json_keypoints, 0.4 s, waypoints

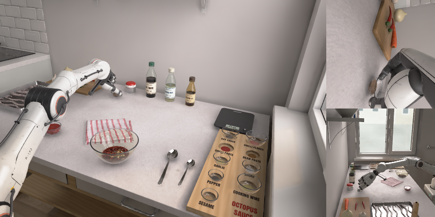R 956 305 31, 67 -24 -70, 34 94 0, 34, tips 22 28 176, 22 104 178, 9 62 101, -14 57 90, -30 55 82. Base. Camera -87 -526 568, 81 40 -44, 46 -88 5
{"arm": {"points": [875.6, 333.6, 114.9, 946.8, 279.3, 30.5, 965.3, 330.3, 30.7], "thumb": [21.6, 27.8, 176.4], "index": [21.6, 104.4, 178.0], "middle": [8.7, 62.2, 101.5], "ring": [-13.9, 56.8, 90.5], "little": [-29.8, 55.5, 81.7]}, "base": [0.0, 0.0, 0.000]}

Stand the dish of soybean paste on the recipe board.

{"arm": {"points": [875.7, 333.7, 125.3, 949.4, 286.4, 41.0, 962.8, 323.3, 41.2], "thumb": [21.9, 39.8, 174.6], "index": [22.6, 91.9, 176.1], "middle": [8.7, 62.2, 94.8], "ring": [-13.7, 57.7, 84.2], "little": [-29.1, 56.9, 76.5]}}
